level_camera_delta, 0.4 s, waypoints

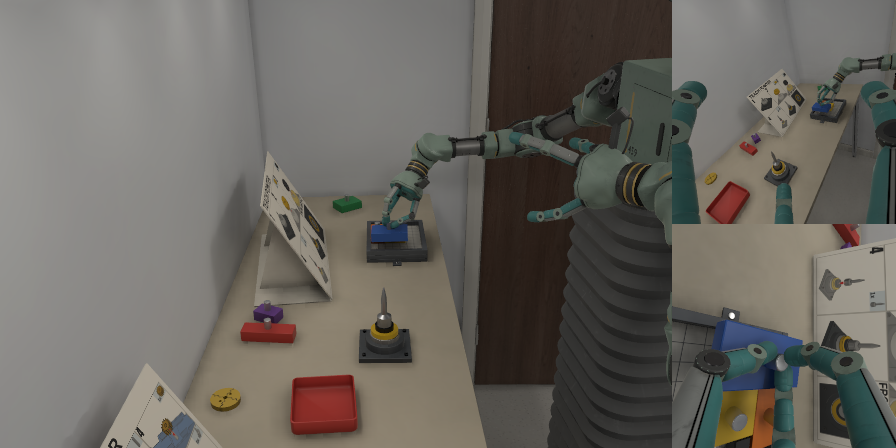R 111 694 1573, -52 67 -53, -85 -37 37, 11, tips 0 -16 146, 8 4 142, -14 7 146. L 318 341 963, -53 10 84, 80 -27 54, 142, tips 0 82 147, 71 -41 147, -71 -41 147. Base. Camera 799, -2 40 91, 100 5 0

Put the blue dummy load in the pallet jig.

R501508499504496503489t499509496i499499499m507491495 L500500500500500500500 B500500500
